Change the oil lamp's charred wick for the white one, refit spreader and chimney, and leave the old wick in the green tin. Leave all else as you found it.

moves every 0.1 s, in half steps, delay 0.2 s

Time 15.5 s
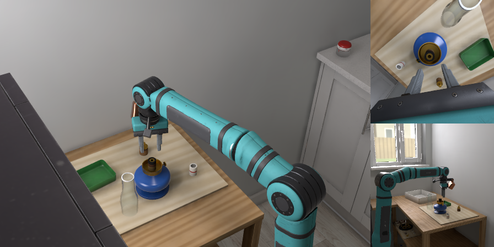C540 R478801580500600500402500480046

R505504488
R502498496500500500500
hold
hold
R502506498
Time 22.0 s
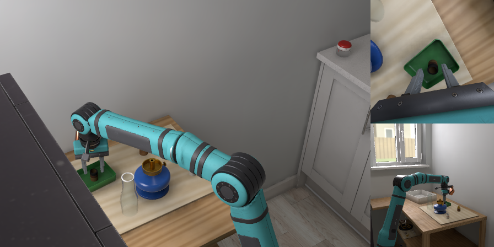C540 R429827584500600500402500480046

R625442512
R633452513
R635462513
R637470513500500500500
R639478513
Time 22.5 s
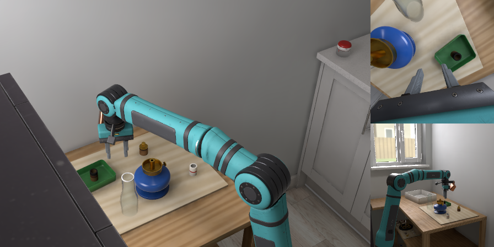C540 R452812586500600500402500480046

R641484513
R641492513
R641502515
R639516515
R635530513
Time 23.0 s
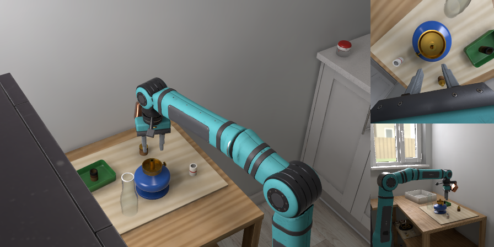C540 R483807589499600500402499480046

R621552511
R602570510
R568572506
R536562503
R514536499
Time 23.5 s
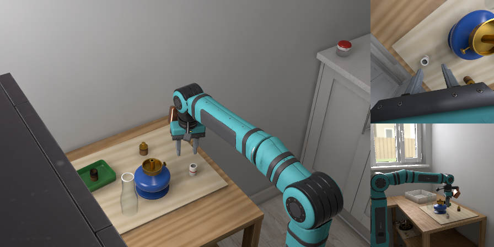C540 R510815592499600500402499480046

hold
R502502498
hold
hold
hold
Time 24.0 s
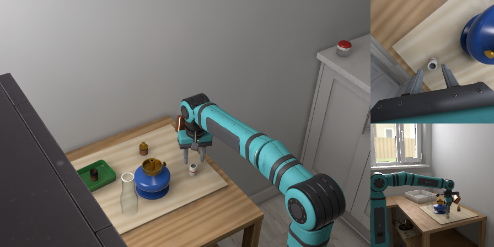C540 R515824593500600500402500480046

R500508498
R500520500
R500536500
R502542498
R502538498
R502528498
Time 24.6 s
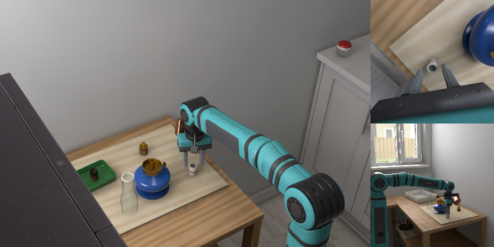C540 R515828593500600500402500480046

hold
hold
hold
R500498498500500500475
hold
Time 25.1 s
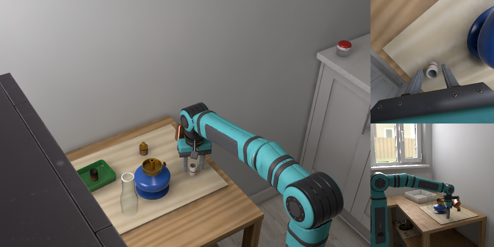C540 R515833593500600500402500480046

hold
R502498498
hold
R502498498500500500494
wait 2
R500484498
R498466498
R485440491
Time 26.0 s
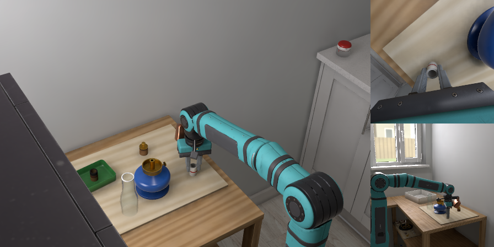C540 R515834593500600500402500480026

R469424483
R452412473
R439410466
R427412461
R422416458
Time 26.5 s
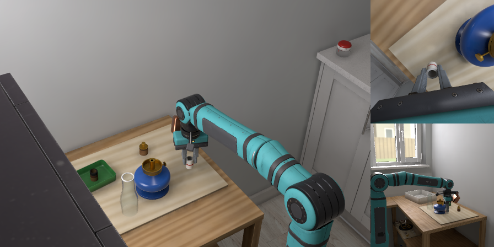C540 R510822591500600500402500480026

R418420456
R416426456
R414438454
R418454456
R437478466
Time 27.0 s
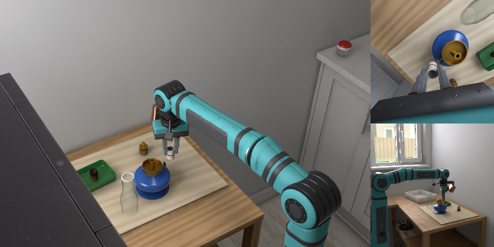C540 R493803582500600501402501480026

R460498476
R481508488
hold
hold
hold
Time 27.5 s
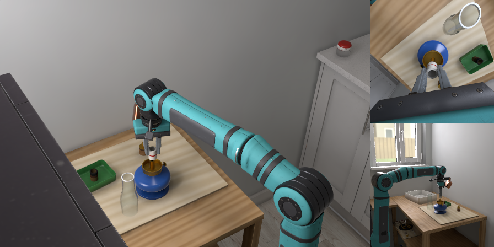C540 R479799576500600500402500480026

R502504498
R502510498
R502514498
R502512498
R502506498
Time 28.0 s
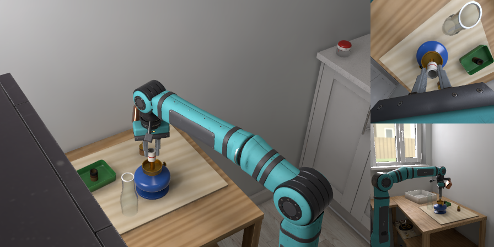C540 R479801576500600500402500480026

hold
hold
hold
R502510498
R502522498
R502532498
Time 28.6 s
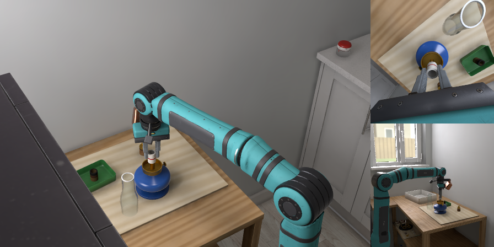C540 R479802575500600500402500480026

R504534498
R504530498
R502522498500500500517
R502512498
hold
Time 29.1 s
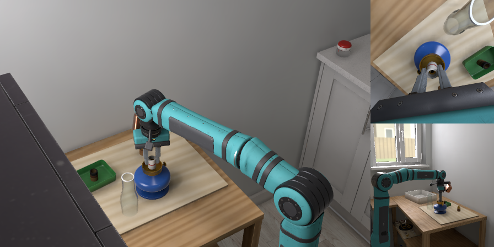C540 R479810575500600500402500480026

hold
hold
hold
R502482498
R502466500
R499452512
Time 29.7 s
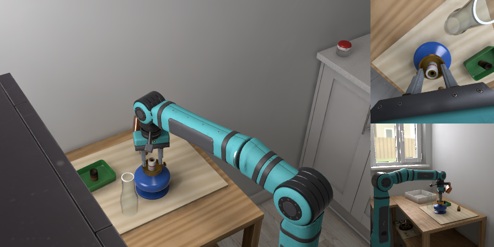C540 R479811575500600500402500480043

R495454528500500500493
R488478559
R484506585
R478530602
R476542608
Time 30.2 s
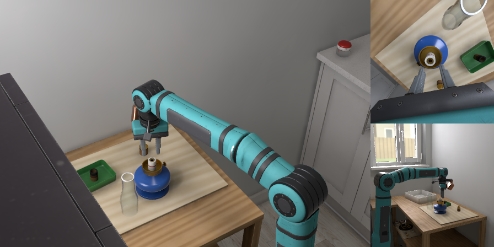C540 R478803582500600500402500480036

R478548608
R478552606
R480554601
R481552593
R487540573
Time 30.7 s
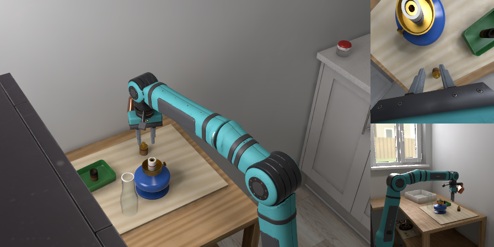C540 R472814606501600499402500480036

R491528551
R496512526
R499504510
hold
hold
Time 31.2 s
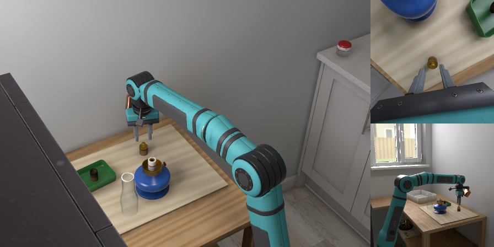C540 R469822619501600499402500480036

R502514498
R502532498
R502542498
R502536498
R502520498
R502508498
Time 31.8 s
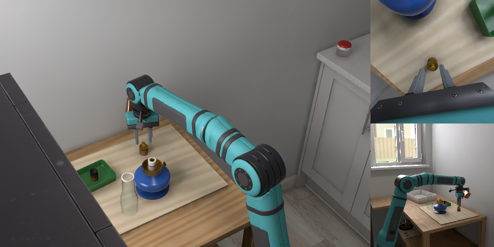C540 R469826619501600500402500480036

hold
R502498500500500502474
hold
hold
hold
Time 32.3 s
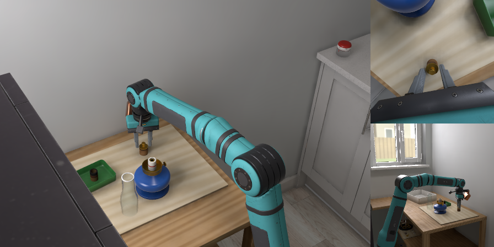C540 R469829619500600500402500480033

hold
R502496498502500500495
hold
hold
hold
R502482498
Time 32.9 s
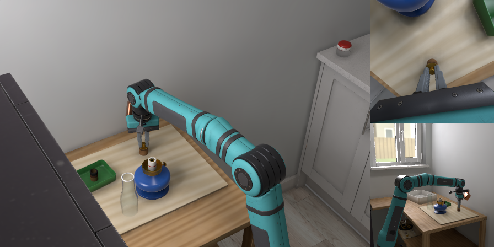C540 R469829619500600500402500480014

R502468498
R502452496
R505444494
R508432477
R512422457
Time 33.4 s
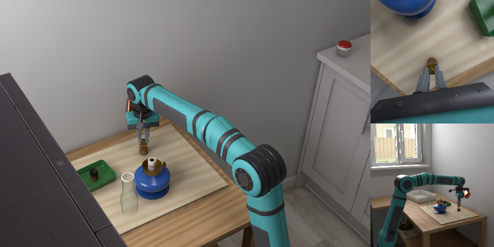C540 R469824619500600500402500480014

R517416431
R520418416
R523422404
R526428400
R526432396498500500500
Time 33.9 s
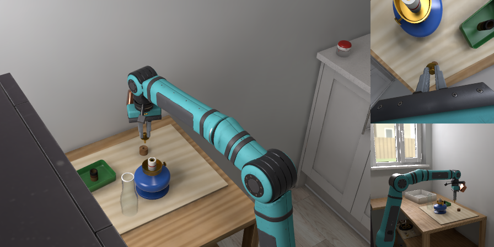C540 R472808607500600501402500480014

R526438394
R526450392
R526462398
R521484422
R513502449
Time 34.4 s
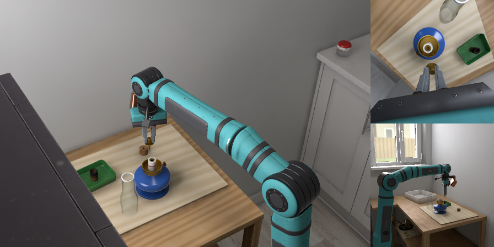C540 R477795584500600500402500480014

R506510474
hold
hold
R504498498
hold
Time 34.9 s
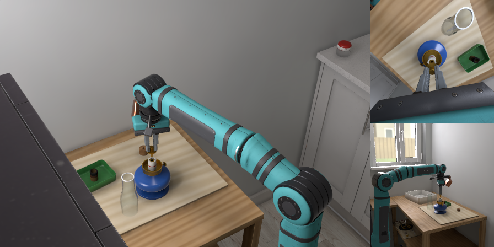C540 R479795576500600500402500480014

hold
R502506498
R502516498
R502522498
R502522498
R502520498
R502520498
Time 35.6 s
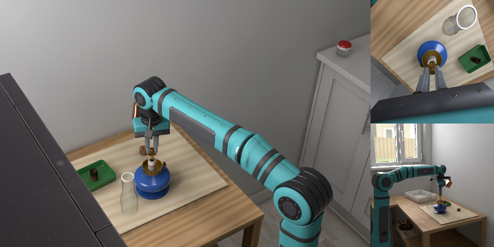C540 R479798576500600500402500480014

R502520498
R502518498500500500522
hold
hold
hold
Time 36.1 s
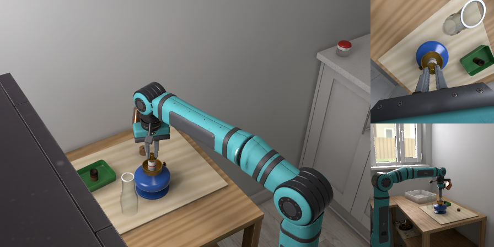C540 R479803576500600500402500480026

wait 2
R502482498
R501464494
R488452477
R474450453500500500528
R455462425
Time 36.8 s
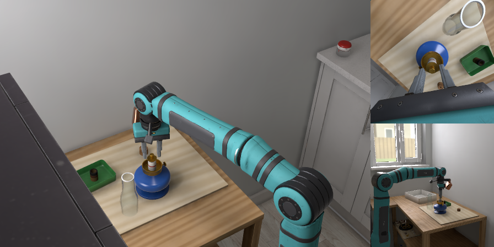C540 R479801575500600500402500480036

R442476408
R437490400
R439498404
R451500421
R467502443
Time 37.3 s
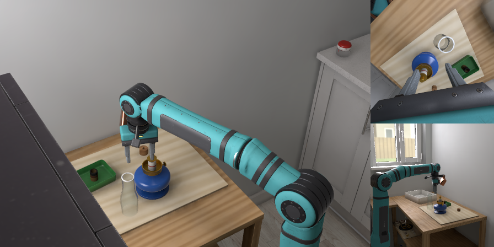C540 R469794560500600500402500480064

R483500468
hold
hold
R502498498
hold
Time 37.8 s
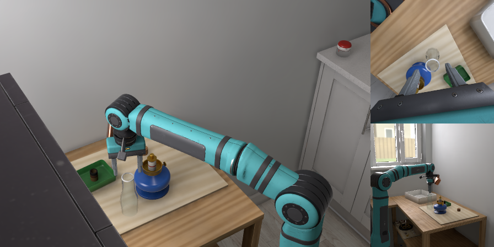C540 R462795549500600500402500480064

R502500498
R502514498
R502532498
R502552498
R502562498
R502554498
